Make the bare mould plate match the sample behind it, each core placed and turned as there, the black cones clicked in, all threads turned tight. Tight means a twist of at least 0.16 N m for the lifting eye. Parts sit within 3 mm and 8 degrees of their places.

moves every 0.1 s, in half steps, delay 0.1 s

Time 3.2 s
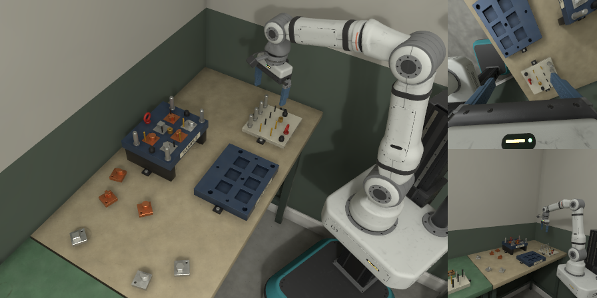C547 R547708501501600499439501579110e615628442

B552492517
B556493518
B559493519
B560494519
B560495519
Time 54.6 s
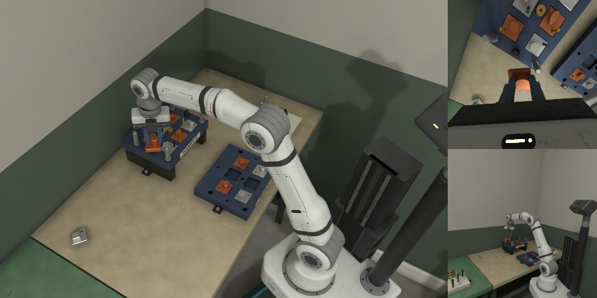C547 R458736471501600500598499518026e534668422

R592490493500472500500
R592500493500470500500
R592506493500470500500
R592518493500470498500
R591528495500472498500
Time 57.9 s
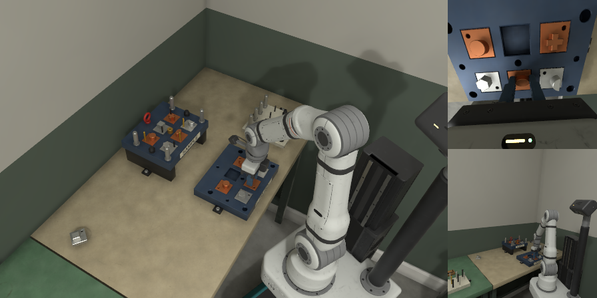C547 R538776464501600500546500589026e572653407

hold
hold
hold
hold
R500494500
R500486500
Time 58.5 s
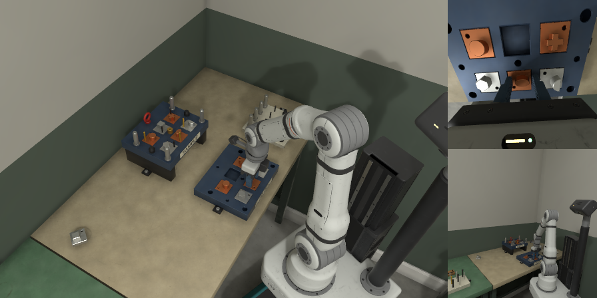C547 R538776464501600500546500589039e572653407

R500478500
R500474500
R496474499
R489478496500498500500
R472484488500494500500
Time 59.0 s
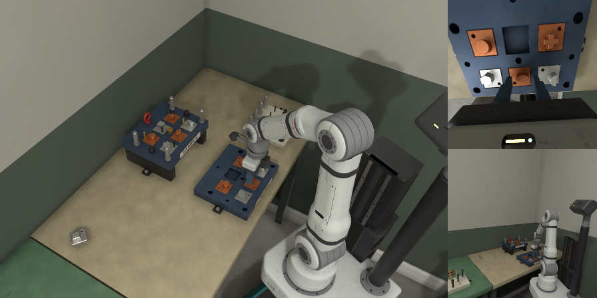C547 R538771464501600500547500589039e574652404

R453488480500490500500
R431492471500486500500
R410496462500484500500
R397500455498480500500
R391502454498478502500
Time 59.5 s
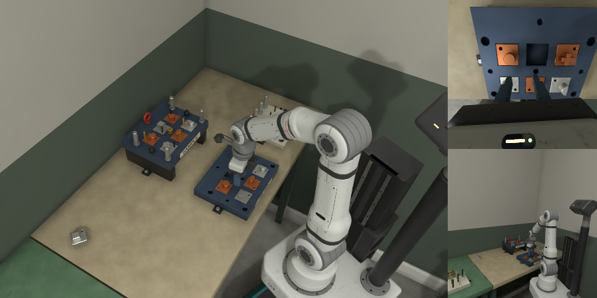C547 R524768459501600500538500592039e572653403

R391502454500478502500
R393504454500480502500
R391504454500480502500
R391506454500480502500
R391506454500478500500
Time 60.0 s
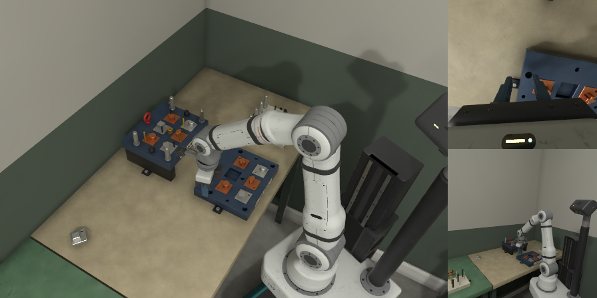C547 R497769448501600500521500598039e559655407

R393508454500478500500
R391508454498478502500
R393508454498480502500
R393506454500480502500
R393508454500478502500
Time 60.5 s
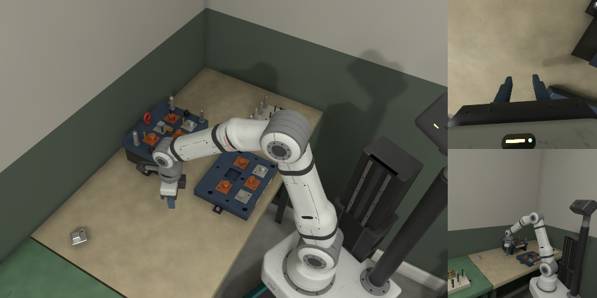C547 R470770436501600500502500600039e542661408

R393508454500478502500
R393508456500480500500
R393508456500480500500
R393508454500478502500
R393508454500478502500
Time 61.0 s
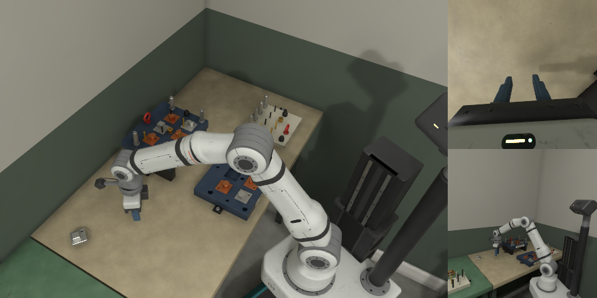C547 R443772425502600500484500599039e522671406

R393506454500480502500
R393506454500480500500
R393506454500478500500
R403506459500480502500
R419506466500484502500
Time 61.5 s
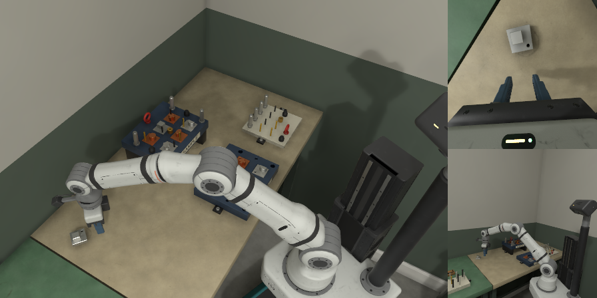C547 R416774414502600501466500594039e503689403

R442502475500488502500
R461502483
R479502491500496502500
R493500496
R498498500
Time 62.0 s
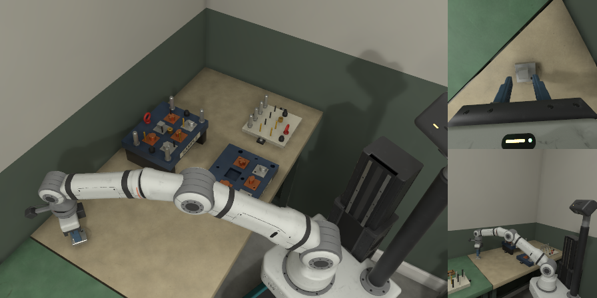C547 R402776408501600500457500590039e493704400

hold
hold
R498514502
R496526501
R496532501
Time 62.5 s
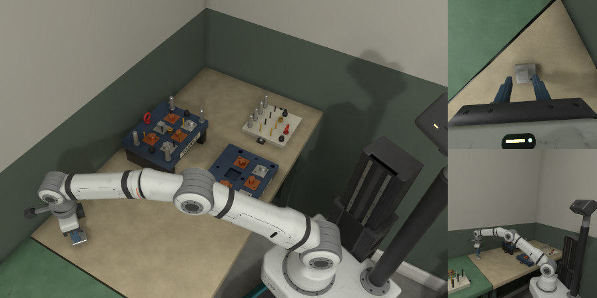C547 R401776408500600500457500590039e493704400

R496524501500500500461
R498514502
hold
hold
hold
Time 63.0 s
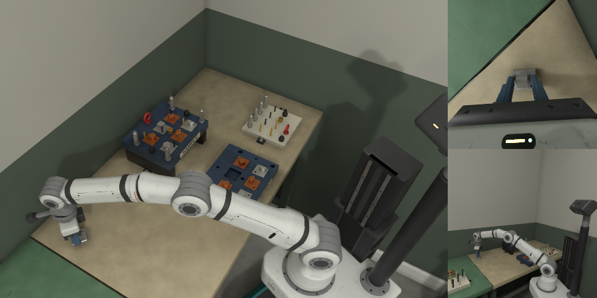C547 R400781408501600500457500590029e491707400

hold
R500498500
R500492500
R502486500
R509480504500506500500
R520480511500512500500
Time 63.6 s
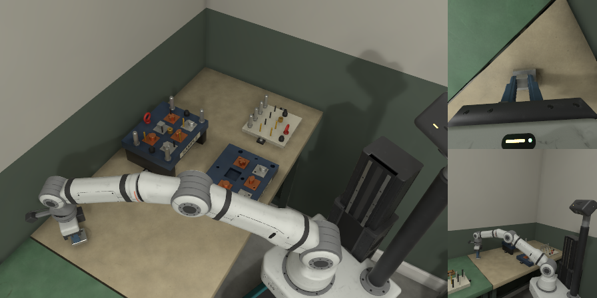C547 R400781408501600500457500590021e491706400

R537478520500522500500
R555478530500532500500
R577478543500546500500
R593480553500556500500
R602480557500560498500
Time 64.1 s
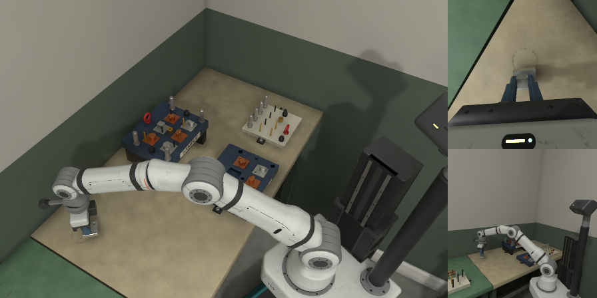C547 R411776414500600500478500598021e500693403

R604480557500562498500
R604482557500562500500
R602482557500562500500
R602480557500560500500
R602480557500560498500
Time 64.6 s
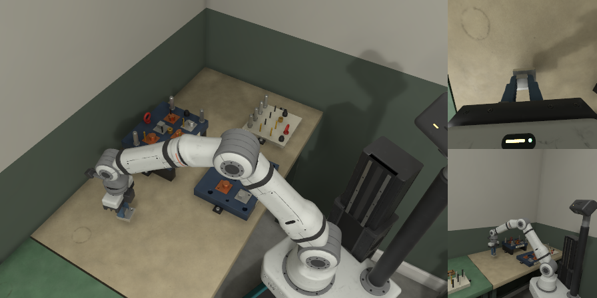C547 R437772428500600500532500595021e519674408

R604482557500562498500
R604482559500562498500
R602482559500562500500
R602482557500562500500
R602482557500562500500
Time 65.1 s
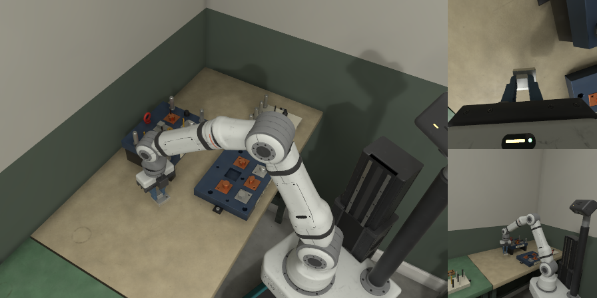C547 R463768443500600500576500565021e537663411

R602484557500560498500
R602484557500560498500
R602486557500562500500
R602488559500562500500
R602490559500562500500
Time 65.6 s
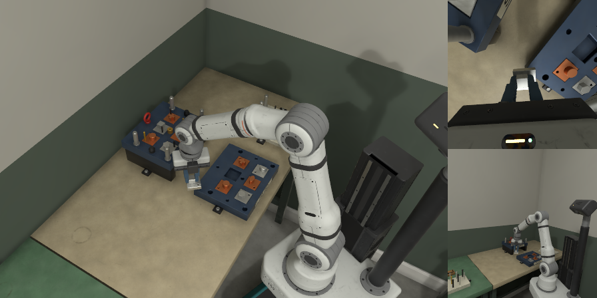C547 R489764456500600500599500516021e554657411

R602494559500560498500
R598496556500560498500
R586502549500552498500
R567510539500542498500
R547522527500528498500
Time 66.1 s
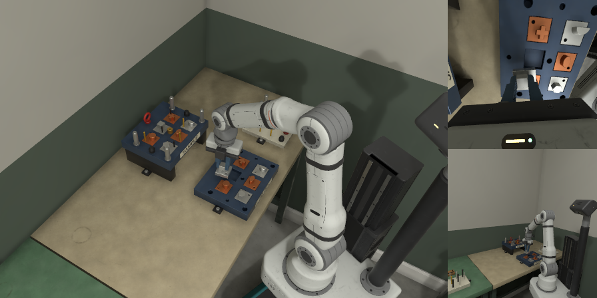C547 R514764470500600500594500465021e565654411

R529530518500516500500
R512528509500506500500
R503518503
R498508500
R498502500500500500500
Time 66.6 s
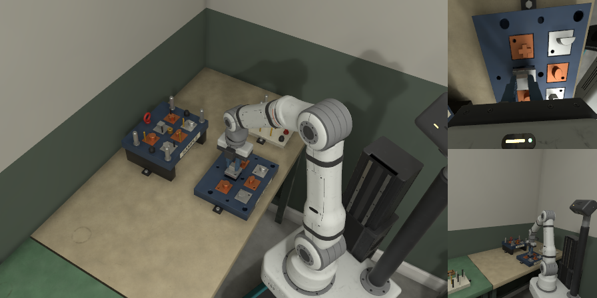C547 R521770474501600500588499452021e565655414

hold
hold
R500508500
R500516500
R500520500
R500516498
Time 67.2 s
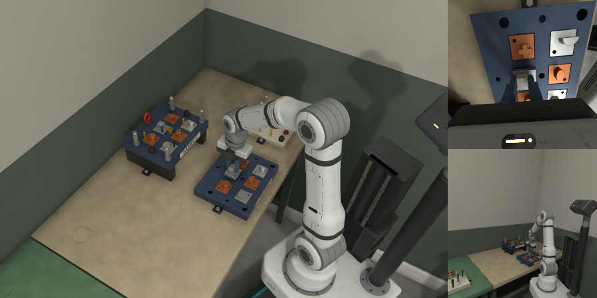C547 R521772474501600500588499452021e564656415

R500514498
R500510500
R500506500
hold
hold
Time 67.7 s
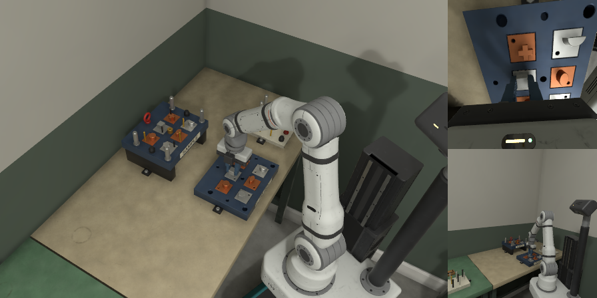C547 R521776474501600500588499452021e562656417

R500500500500500500513
hold
hold
hold
R500494500
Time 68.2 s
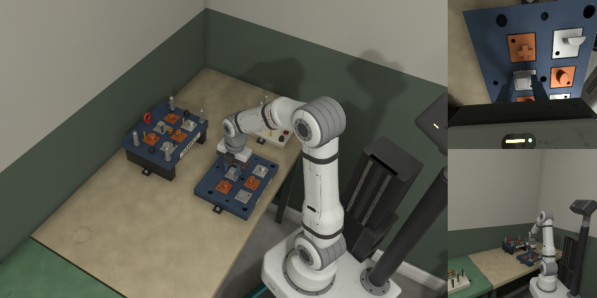C547 R521776474501600500588499452034e562656417

R500484500
R502474502500498500500
R507466508500492500500
R514468521500482500500
R525472534500472500500
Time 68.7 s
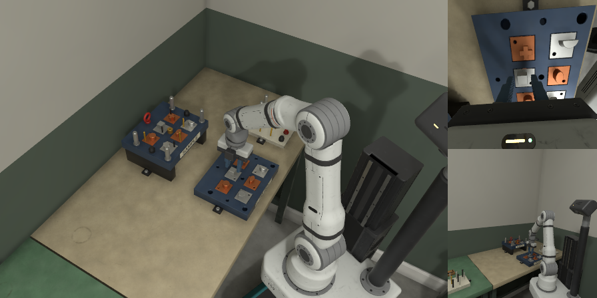C547 R522770475501600500589499455034e564655415

R536480551500458500483
R547486565500444500500
R553490575500434500500
R556494580500432500500
R556496580500432498500
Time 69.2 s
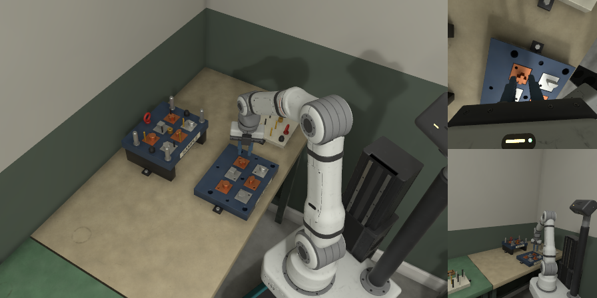C547 R532766490500600499600500498019e567656419

R557496578500432498500
R557498578500432498500
R557500578500432500500
R556504580500432500500
R554504579502432500500
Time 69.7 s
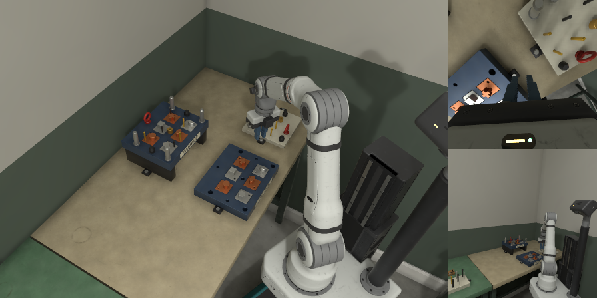C547 R547766509500600498584501554017e569660431

R550506570502436500500
R543508558502446498500
R532512544500462498500
R520516529500476498500
R511522515500486500500
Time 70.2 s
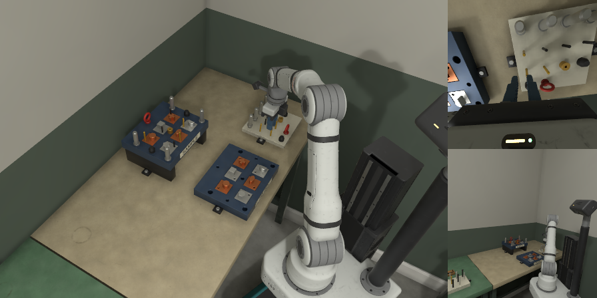C547 R557768524500600499552501585017e571666443

R505530505
R500530502
R498524500
R498516498
hold
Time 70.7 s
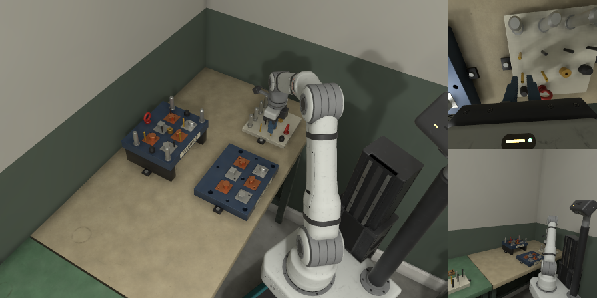C547 R558774526500600499548501588017e571668447

hold
hold
R500498500500500500483
hold
hold
hold
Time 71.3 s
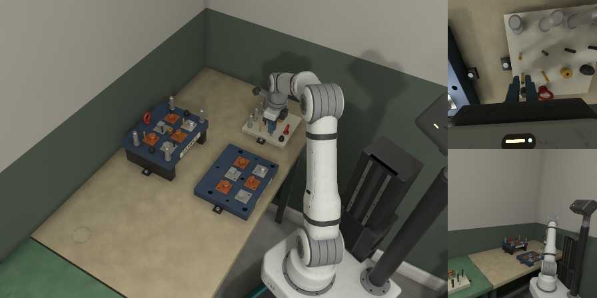C547 R558775526500600499548501588006e571668448

hold
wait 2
R500494500
R500486500
R500478500
R498476498
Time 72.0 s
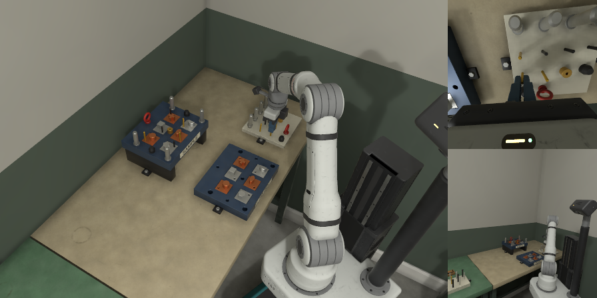C547 R558774526500600499548501588004e571668447

R493474492
R487472483
R478472469
R467474452
R451474432
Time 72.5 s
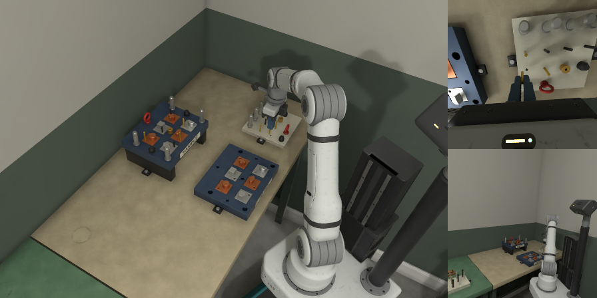C547 R556767522500600499548501588004e571665442

R440476416
R436476408
R436478408
R435480410
R435482410
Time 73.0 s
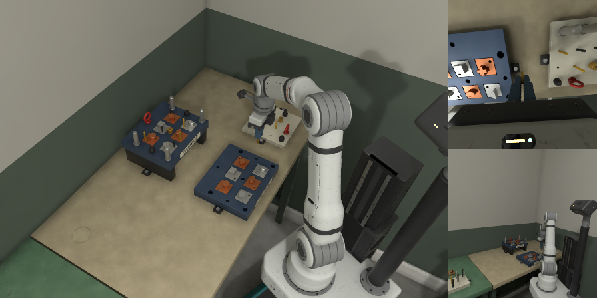C547 R542761503501600499548500588004e569658426

R435484410
R436488408
R436492408
R436496408
R435500410
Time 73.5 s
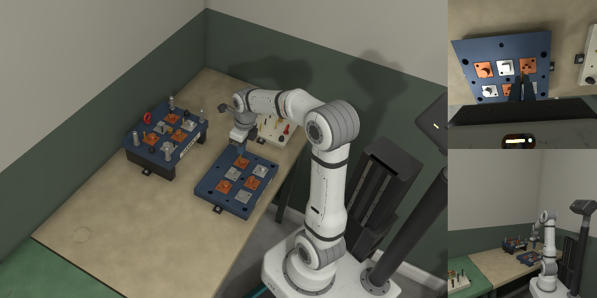C547 R527758482501600499548500588004e569654412

R437504413
R445508423
R456514437
R470526459
R481532475
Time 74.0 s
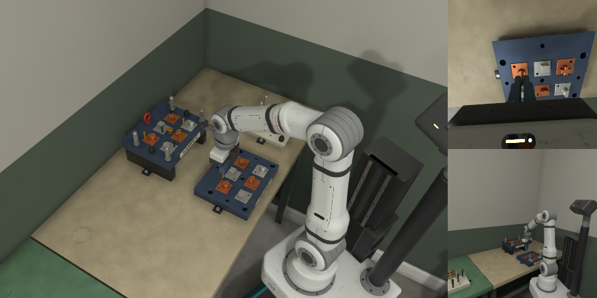C547 R512759460501600500548500588004e568653405

R490530490
R497520497
R500510500
hold
hold
